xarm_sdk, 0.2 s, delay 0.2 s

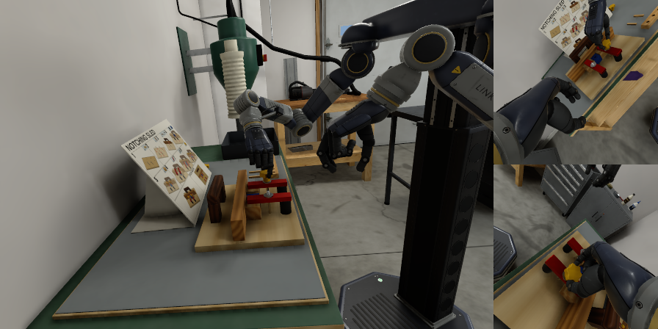R 484 -148 121, 0 1 -100, 12 99 1, 20, tips 14 22 124, 15 70 125, 6 44 71, -10 40 63, -21 39 56. L 423 138 215, 0 0 -100, -77 64 0, 38, tips 15 -20 124, 24 -73 125, 7 -73 125, -10 -40 66, -21 -39 60. Base. Camera 775 545 417, -30 -90 -33, -93 35 -11
right.set_servo_cartesian([483.8, -147.9, 121.0, 179.7, 0.0, 173.0])
right.set_gripper_position(173)
right.move_thumb(14.2, 22.4, 123.9)
right.move_index(15.5, 70.0, 125.0)
right.move_middle(6.3, 43.8, 70.6)
right.move_ring(-10.1, 39.8, 62.7)
right.move_little(-21.1, 39.5, 56.4)
left.set_servo_cartesian([422.9, 138.4, 215.4, -179.9, 0.1, -130.1])
left.set_gripper_position(338)
left.move_thumb(15.0, -20.0, 124.1)
left.move_index(24.0, -73.2, 125.4)
left.move_middle(6.7, -73.1, 125.4)
left.move_ring(-9.9, -40.0, 66.0)
left.move_little(-21.4, -39.4, 59.7)
base.move(0.0, 0.0, 0.0)

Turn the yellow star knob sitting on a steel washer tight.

right.set_servo_cartesian([484.1, -148.2, 121.2, 179.7, -0.2, 125.9])
right.set_gripper_position(39)
right.move_thumb(16.8, 39.5, 120.1)
right.move_index(17.6, 52.0, 120.0)
right.move_middle(6.3, 43.9, 65.6)
right.move_ring(-10.1, 39.9, 58.7)
right.move_little(-21.0, 39.5, 53.9)
left.set_gripper_position(342)
left.move_thumb(15.1, -20.1, 124.1)
left.move_index(23.9, -73.2, 125.3)
left.move_ring(-9.9, -40.3, 65.8)
left.move_little(-20.8, -39.2, 59.0)
